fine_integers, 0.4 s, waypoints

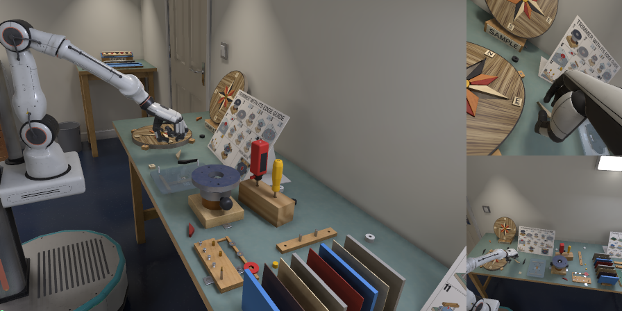R 556 -125 868, 6 -8 -100, 95 -30 8, 11, tips 25 44 155, 25 90 157, 9 62 106, -14 57 93, -30 55 85. Base. Camera 140 -1449 1434, 44 80 -41, 89 -46 4
55643,-12499,86847,24526,18017,95,1078,2451,4376,15456,2470,8967,15681,865,6202,10575,-1418,5744,9337,-3020,5548,8491,0,0,0

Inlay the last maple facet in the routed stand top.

55249,-16255,85670,24947,17813,695,1046,2457,4383,15456,2444,8978,15674,851,6199,10583,-1427,5739,9346,-2976,5554,8499,10,-16,-1
